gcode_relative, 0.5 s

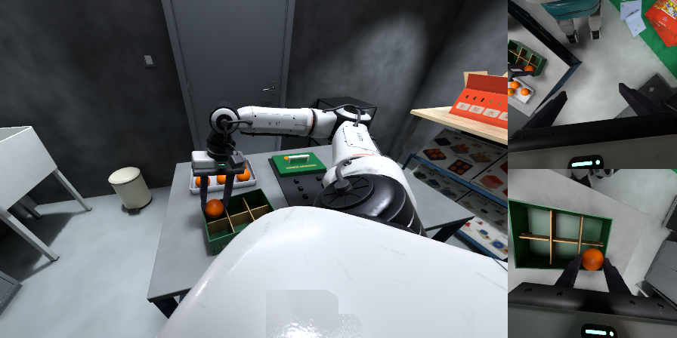R 369 -353 91, 14 15 -98, 66 72 21, 53. L 438 47 440, 0 0 -100, 0 100 0, 128. Base. Head -64 35. Camera 108 -79 475, 35 -73 -58, -90 -43 0

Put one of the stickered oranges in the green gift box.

T1 G91 G1 X-0.1 Y0.0 Z-12.5 A-0.1 B0.3 C0.1 S63.7
